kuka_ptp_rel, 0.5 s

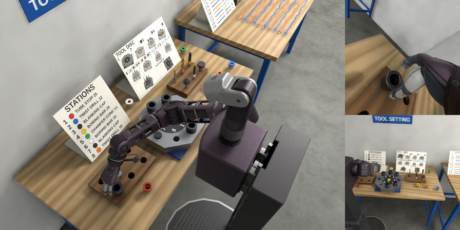R joints 56 3 -79 79 71 -57 -27, 413 188 887, 0 0 -100, -8 100 0, 73, tips 13 -4 104, 20 82 105, 5 82 105, -8 34 55, -18 32 50. Torso joints 735. Base. Camera -47 472 1997, 33 -52 -79, -84 -54 1

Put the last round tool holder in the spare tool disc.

PTP_REL {A1 -0.08, A2 -0.11, A3 0.02, A4 -0.39, A5 0.08, A6 0.10, A7 -0.33}
GRIP(72.8)
